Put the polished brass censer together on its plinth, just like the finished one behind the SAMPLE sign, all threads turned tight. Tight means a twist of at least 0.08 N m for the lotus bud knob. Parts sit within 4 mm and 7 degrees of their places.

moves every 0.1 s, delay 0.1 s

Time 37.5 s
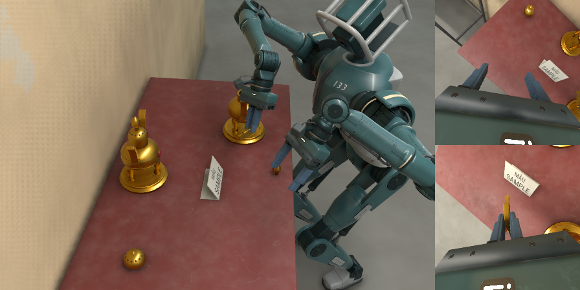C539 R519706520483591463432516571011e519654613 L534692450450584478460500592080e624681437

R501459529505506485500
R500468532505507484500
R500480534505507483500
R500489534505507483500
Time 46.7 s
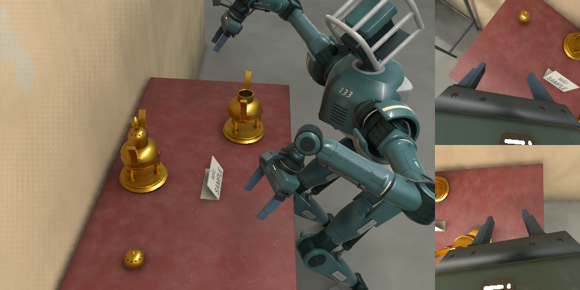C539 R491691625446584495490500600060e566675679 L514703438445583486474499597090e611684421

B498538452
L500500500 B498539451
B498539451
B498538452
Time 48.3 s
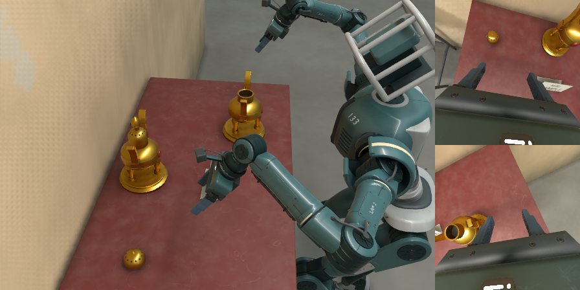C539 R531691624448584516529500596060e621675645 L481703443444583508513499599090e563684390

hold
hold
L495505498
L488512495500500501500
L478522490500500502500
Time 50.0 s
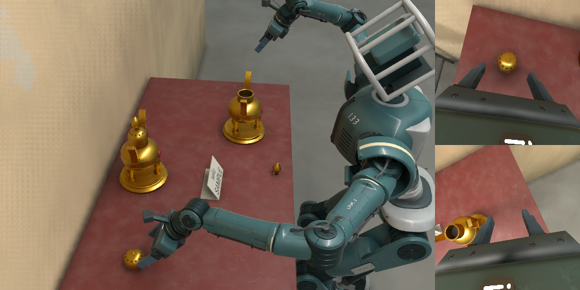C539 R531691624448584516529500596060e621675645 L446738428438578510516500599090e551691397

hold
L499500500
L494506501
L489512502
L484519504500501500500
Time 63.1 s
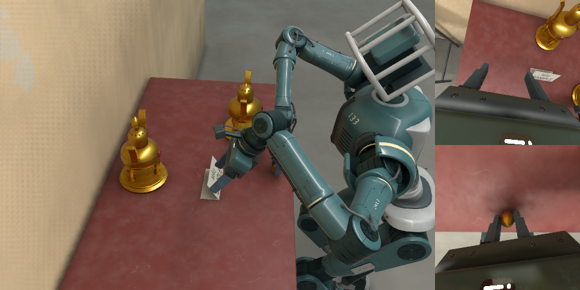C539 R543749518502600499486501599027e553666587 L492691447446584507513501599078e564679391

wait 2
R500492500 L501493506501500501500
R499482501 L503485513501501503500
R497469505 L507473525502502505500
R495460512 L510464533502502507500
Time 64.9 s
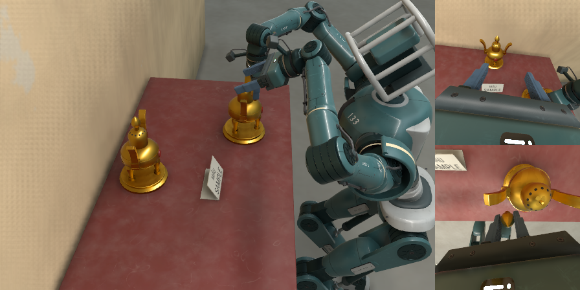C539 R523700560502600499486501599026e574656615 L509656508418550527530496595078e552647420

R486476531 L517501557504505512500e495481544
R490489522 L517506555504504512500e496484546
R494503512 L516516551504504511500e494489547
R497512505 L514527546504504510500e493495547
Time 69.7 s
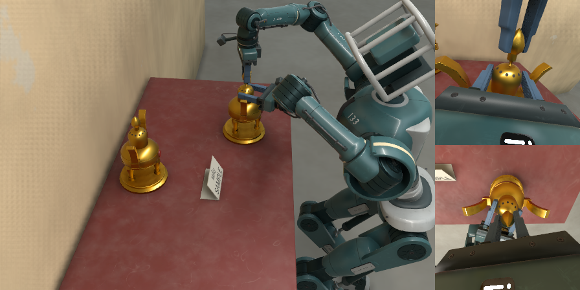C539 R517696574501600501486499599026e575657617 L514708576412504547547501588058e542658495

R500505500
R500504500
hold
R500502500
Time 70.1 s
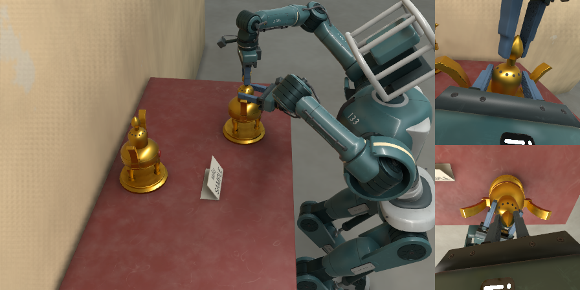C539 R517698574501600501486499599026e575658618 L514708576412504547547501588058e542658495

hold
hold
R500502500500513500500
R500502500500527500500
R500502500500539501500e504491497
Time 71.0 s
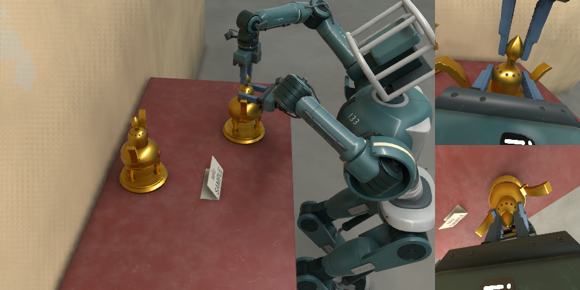C539 R517698574501600501559499581026e577654617 L514708576412503547547501588058e542658495

R499501500500551501500e505489494
R499501500500551501500
R499501500500551501500
R499501500500551501500
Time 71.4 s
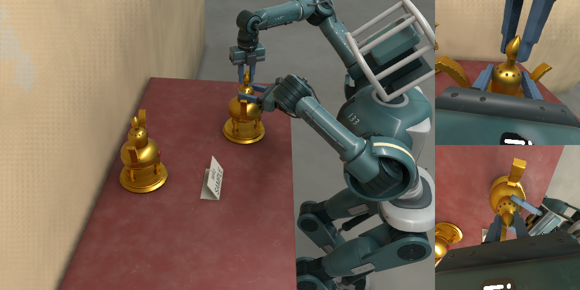C539 R517699574502600501598498520026e579650615 L514708576412504547547501588058e542658495

R499501500501549502500
R498501500501543502500e505489493
R498501500500535501500
R498501500500521501500
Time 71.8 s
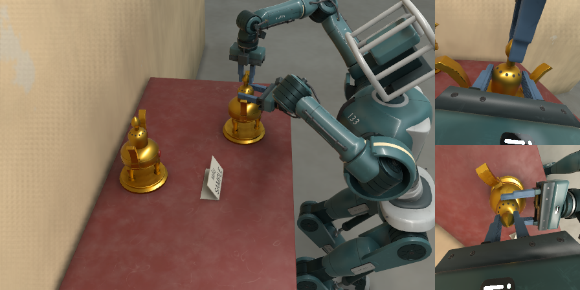C539 R517699574502600501590499457026e581646612 L514708576412504547547501588058e542658495

hold
hold
hold
R500500500500500500500
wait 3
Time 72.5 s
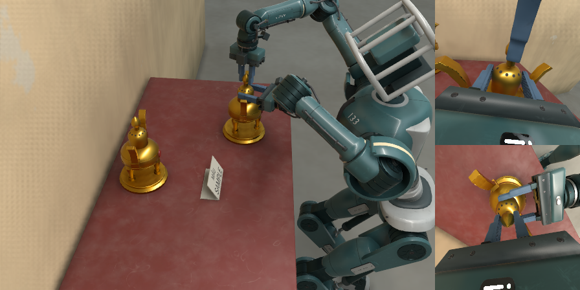C539 R517699574502600501584498446026e581645611 L514708576412504547547501588058e542658495

R499500500500500500514
hold
hold
hold
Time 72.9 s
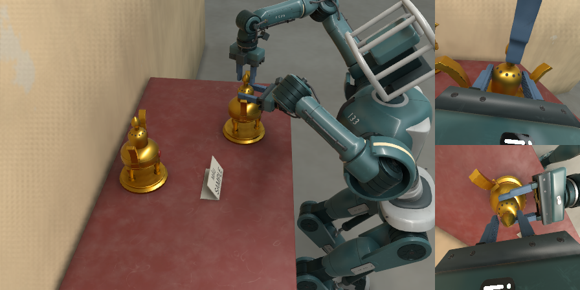C539 R517699574502600500584498445040e581645611 L514708576412504547547501588058e542658495

R500500500500494501500
R500501500500482501500
R499501500500468500500
R499501500500456499500
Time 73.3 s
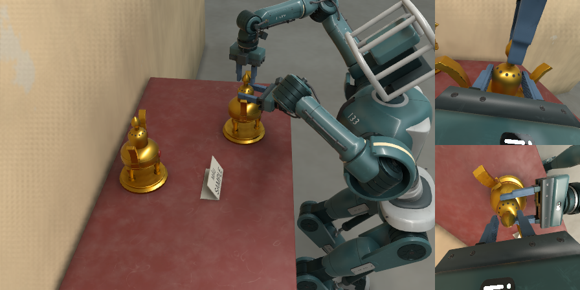C539 R517699574501600501592499460040e581646612 L514708576412504547547501588058e542658495

R500500500500448499500
R501500500500446499500
R500500500500445499500
R500501500500446499500
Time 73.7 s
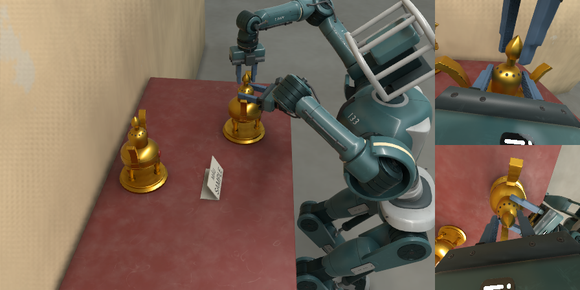C539 R517699574501600501595499532040e579651615 L514708576412504547547501588058e542658495

R500501499500446499500e496508503
R500500499500446499500
R500499500500446499500
R500500500500446499500
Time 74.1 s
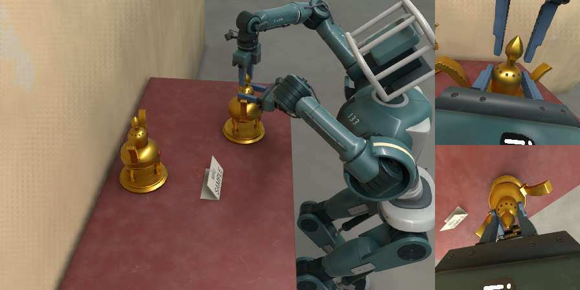C539 R517699574501600501545498589040e577654617 L514708576412504547547501588058e542658495

R500501500500445499500
R500501500499445499500
R500500500499446499500e497507503
R500500499500446499500
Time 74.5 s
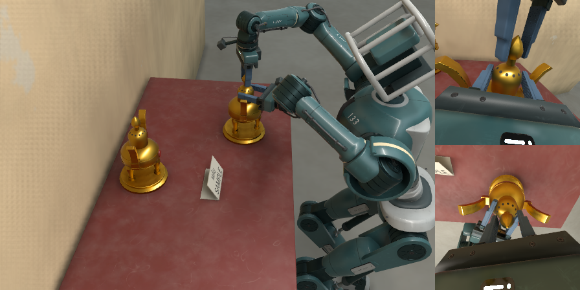C539 R517699574501600501468500595040e575659618 L514708576412504547547501588058e542658495

R500500499500446499500
R500501500500446499500
R500500500500446499500
R500500500500445499500e500501500
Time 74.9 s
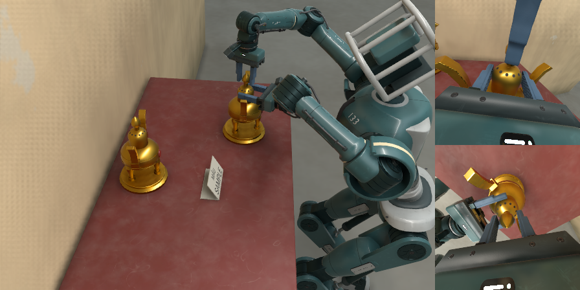C539 R517699574501600501411500546040e573662619 L514708576412504547547501588058e542658495

R500500500499445499500e502496499
R500499500499446499500
R500500500500446499500e499500500
R500500500500445499500e500498499
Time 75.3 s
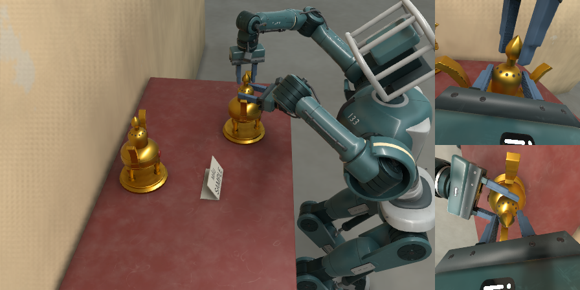C539 R517699574501600501405501470040e573663619 L514708576412504547547501588058e542658495

R500500499500445499500
R500500499500446499500e498503500
R500500500500446499500e501498500
R500500500500446499500
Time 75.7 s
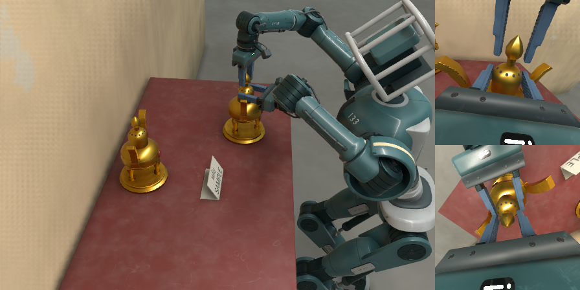C539 R517699574501600501454502411040e572663619 L514708576412504547547501588058e542658495

R500500500499449499500
R500501500499455499500e498505501
R500500500500466499500
R500500500500483500500
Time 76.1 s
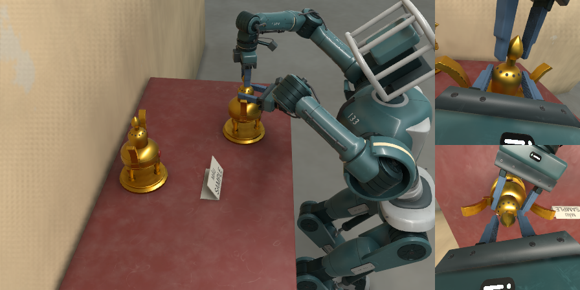C539 R517699574501600500520500402040e572665620 L514708576412503547547501588058e542658495

R500500500500495500500
hold
R500500499500500500460
hold
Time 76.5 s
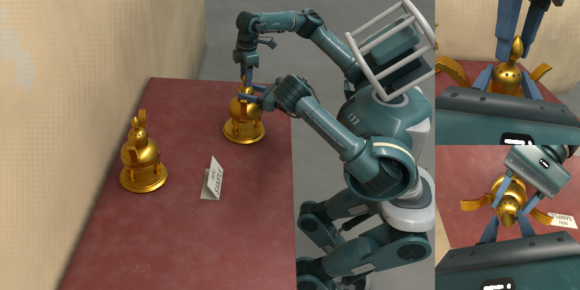C539 R517699574501600501529500404040e572665620 L514708576412504547547501588058e542658495

hold
hold
hold
hold
R500500501501505500500
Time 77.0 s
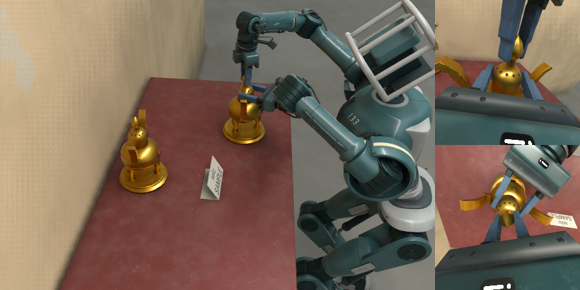C539 R517699574501600500529500404027e572665620 L514708576412504547547501588058e542658495

R500500501501519500500
R500500501501534500500
R500500501501546501500
R500500500501552501500e505490499
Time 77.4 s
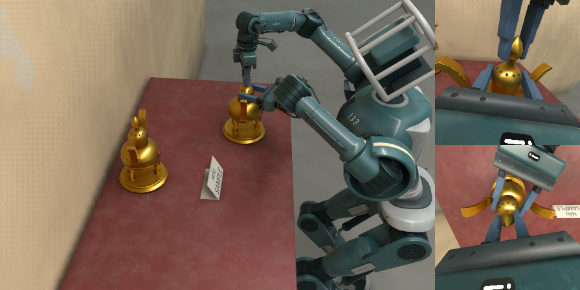C539 R517699574501600501505501400027e572664619 L514708576412504547547501588058e542658495

R500500500501555501500
R500500500501556501500
R500500500500556501500
R500499500500556502500e506490498
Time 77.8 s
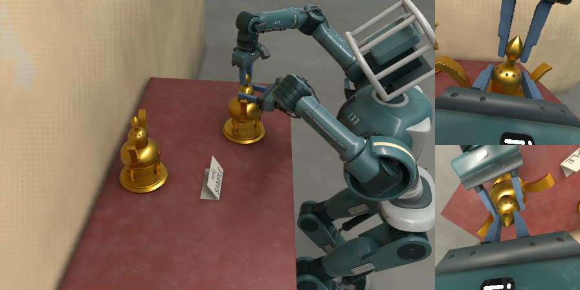C539 R517699574502600501434502425027e574661619 L514708576412503547547501588058e542658496

R499499500501555502500
R499499500501556502500
R499499500500556502500e506489497
R499499500500555502500
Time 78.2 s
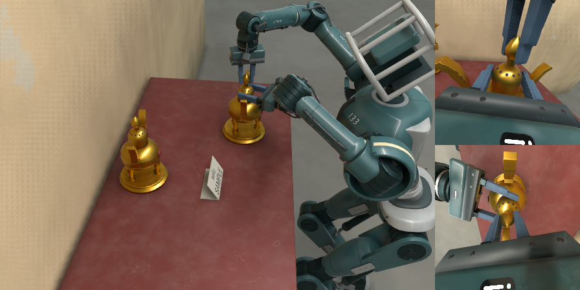C539 R517699574502600501400502496027e575657618 L514708576412504547547501588058e542658495

R498499500500556502500
R498499500501556502500e506489495
R498499500501556502500
R498499500501556502500
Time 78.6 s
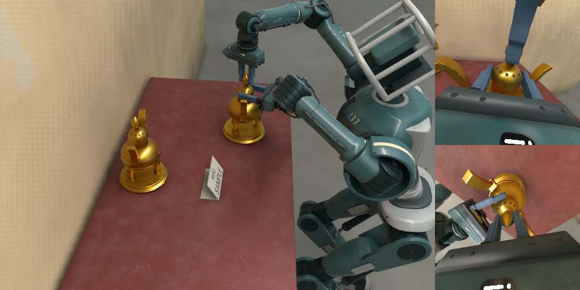C539 R518699574502600500427502568027e578653616 L514708576412504547547501588058e542658495

R498499500501556502500e506487493
R498499501501556502500
R498499501501555502500
R498499501502555502500
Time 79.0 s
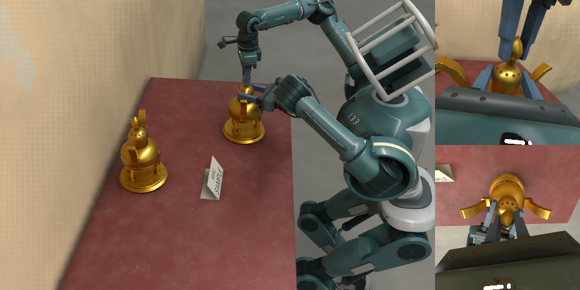C539 R517699574502600500499500600027e580648614 L514708576412504547547501588058e542658495

R499499501502556501500e506486489
R499499501501556501500e504491493
R499499501500556501500
R499499501500556502500e501499499
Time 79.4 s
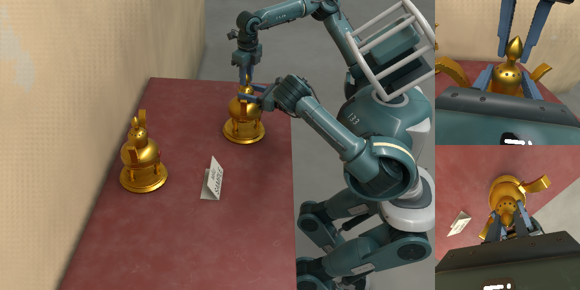C539 R517699574502600501570498571027e582644611 L514708576412504547547501588058e542658495

R499499501501556502500e501500500
R499500501501556502500e500501502
R499499501500556502500
R499499501500553502500
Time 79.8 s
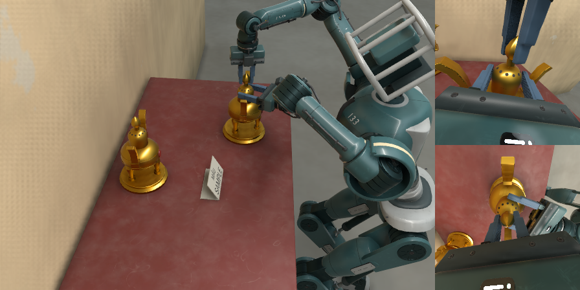C539 R517699574502600501600498499027e582643610 L514708576412503547547502588058e542658496

R499499501501546502500
R499499501501534501500
R499499501501518501500
hold
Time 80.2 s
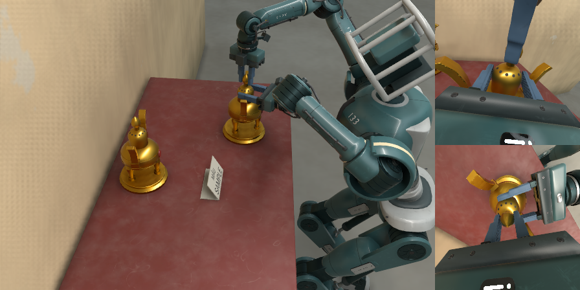C539 R517699574502600501579499438027e583640607 L514708576412503547547501588058e542658496

hold
R499499502500500501514
hold
hold
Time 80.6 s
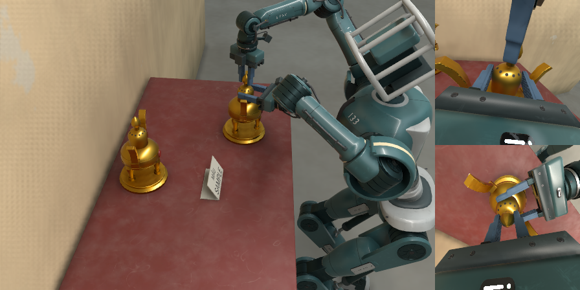C539 R517699574502600501575499434031e583640607 L514708576412503547547501588058e542658496

hold
R500500499500498500500
R500500499500488500500
R500500500500474500500
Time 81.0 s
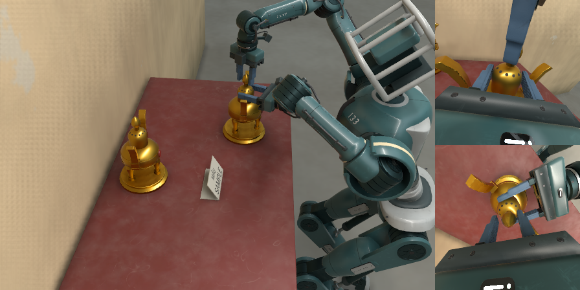C539 R517699574501600501576499435041e584640607 L514708576412504547547501588058e542658495

R501500500500460499500
R501501500500451499500
R500501500500447499500
R500500500500445499500
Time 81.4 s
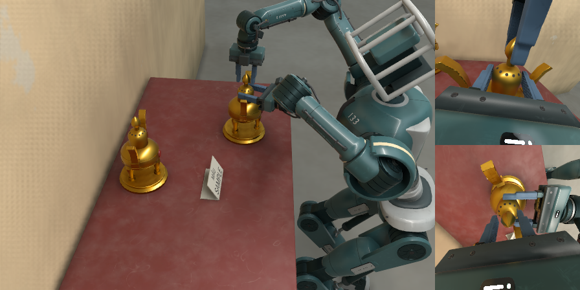C539 R517699574501600500598499481041e582644611 L514708576412504547547501588058e542658495

R500500499500445499500e495510506
R500500500500445499500
R500500500500445499500
R500501500500445499500
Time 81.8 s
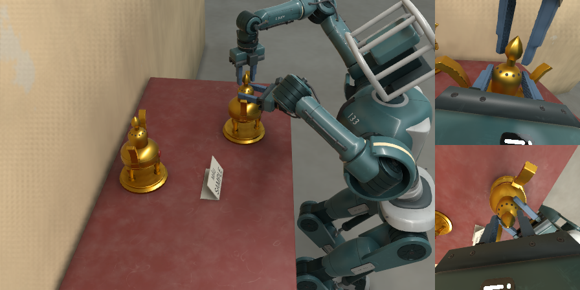C539 R517699574501600501583499556041e580648614 L514708576412503547547501588058e542658495

R500501500500445499500
R500500500500445499500e496508504
R500500500500445499500
R500500499500445499500
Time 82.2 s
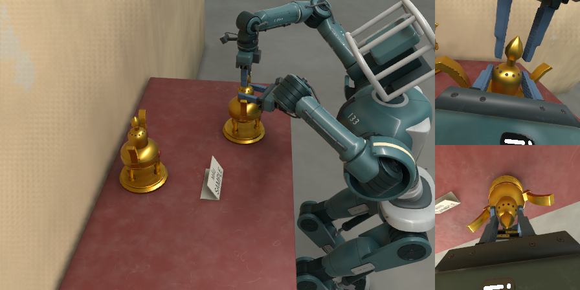C539 R517699574501600501518499598041e577653616 L514708576412504547547501588058e542658495

R500500499500445499500
R500500499499445499500
R500501500499445499500e496508503
R500501500500445499500
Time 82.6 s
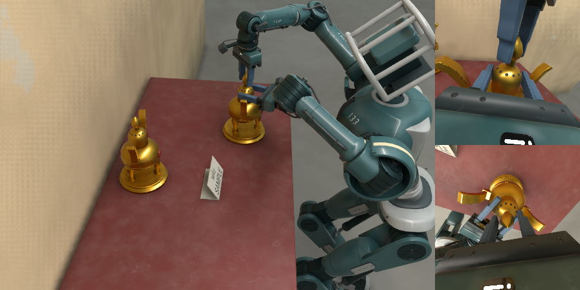C539 R517699574501600501443500582041e575658618 L514708576412503547547501588058e542658495

R500500500500445499500
R500500500500445499500
R500500500500445499500
R500500499500444499500e497506501
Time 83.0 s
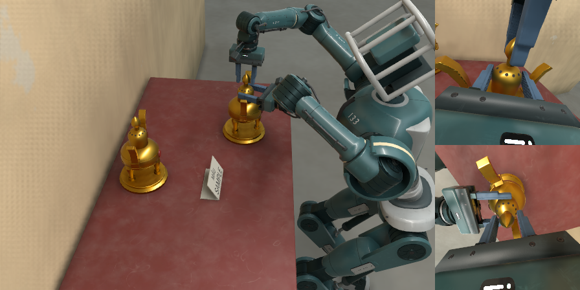C539 R517699574501600501402501518041e574661619 L514708576412503547547501588058e542658495

R500500500500445499500
R500500500500445499500e500500500
R500501500500445498500e501499499
R500500500500445499500
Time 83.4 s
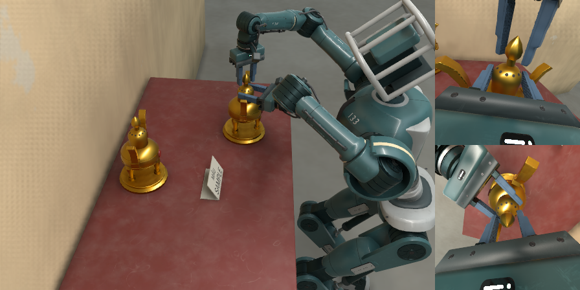C539 R517699574501600501418501442041e573663620 L514708576412503547547501588058e542658495

R500500500499445499500e500500500
R500500500499445499500e501498500
R500499500500451499500
R500500499500459499500
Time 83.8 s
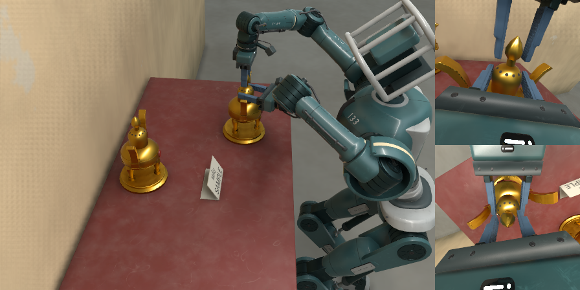C539 R517699574501600500484501401041e573663619 L514708576412504547547501588058e542658495

R500500500500475499500
R500500500500490500500
hold
R500500500500500500460
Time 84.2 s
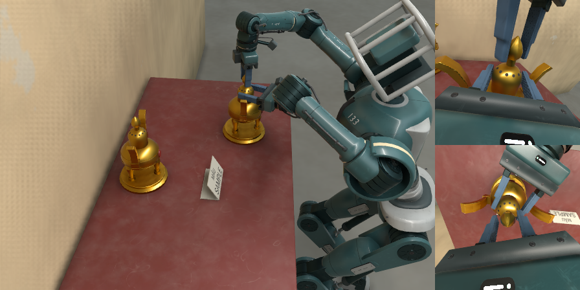C539 R517699574501600501523500403041e572665620 L514708576412504547547501588058e542658495

hold
hold
hold
R500500500500501500500
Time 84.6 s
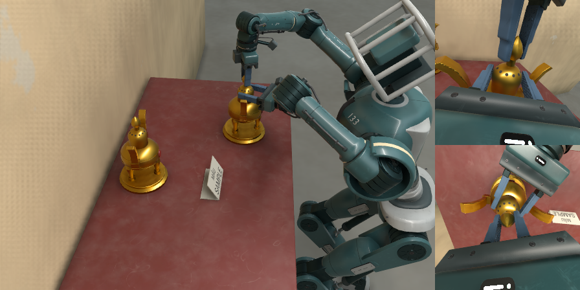C539 R517699574501600501523500403027e572665619 L514708576412504547547501588058e542658495

R500500500500512500500
R500500500501526501500
R500500500501540501500e504491499
R500500500501550501500
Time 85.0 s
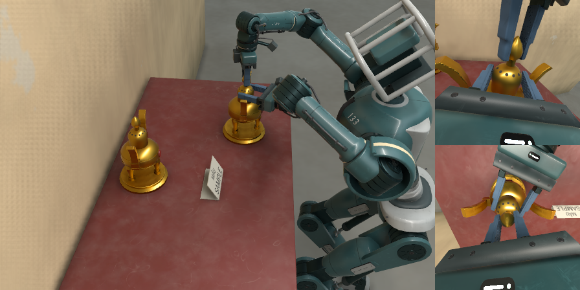C539 R517699574501600501506501400027e572664619 L514708576412503547547501588058e542658495

R500500500500554501500
R500500500500555501500e505491498
R499500500500556501500
R499500500501556502500
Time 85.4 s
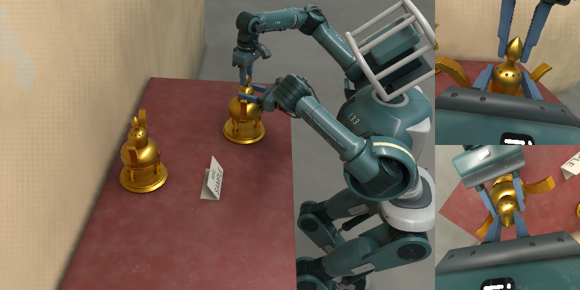C539 R517699574502600501437502423027e574660619 L514708576412503547547501588058e542658495

R499500500501556502500
R499500500500556502500e506489497
R499500500500555502500
R499500500500555502500
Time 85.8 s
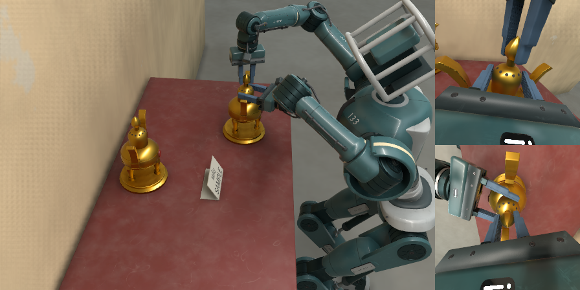C539 R517699574502600501400502492027e576657618 L514708576412503547547501588058e542658495

R498500500501556502500
R498500500501556502500e506488495
R498500501501556502500
R498500501501556503500
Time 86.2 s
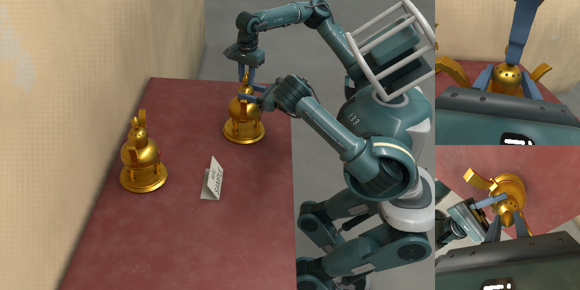C539 R518699574503600500424502565027e578653616 L514708576412504547547501588058e542658495

R498500501501556502500e506487493
R498500501501556502500
R498500501502556502500
R498499501502555501500
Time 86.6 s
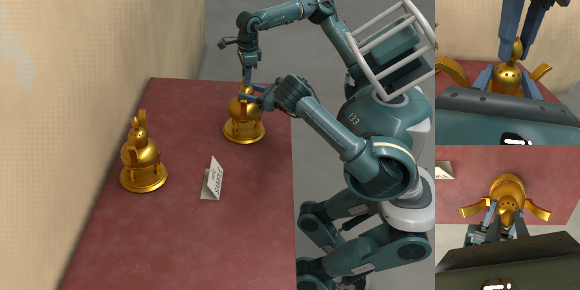C539 R517700574502600500495501600027e580648614 L514708576412504547547501588058e542658495

R498499501501555501500
R498499502501556501500
R499500501501556502500e502496496
R499500501501556502500e500500500
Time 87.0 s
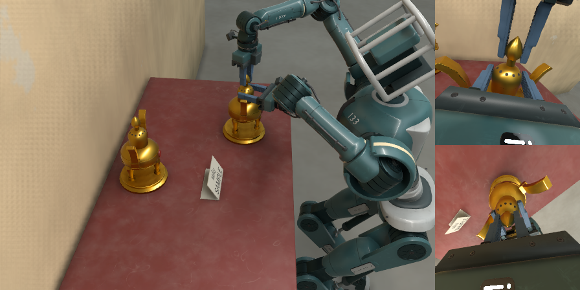C539 R517700574502600500568499574027e582644610 L514708576412504547547501588058e542658495

R499500501500556501500e499502502
R499500501500556501500
R499500501500556502500
R499500501501555502500
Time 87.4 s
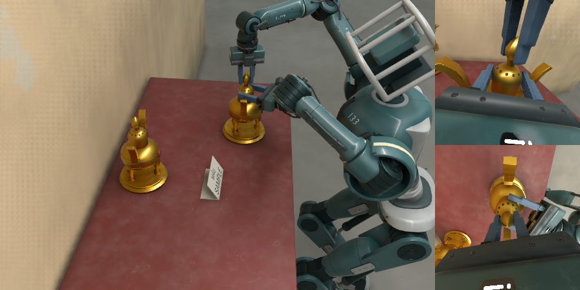C539 R517700574502600501600498502027e582643610 L514708576412503547547502588058e542658496

R499500501501549502500
R499499501501541502500
R499499501501525502500
R499499501501511501500
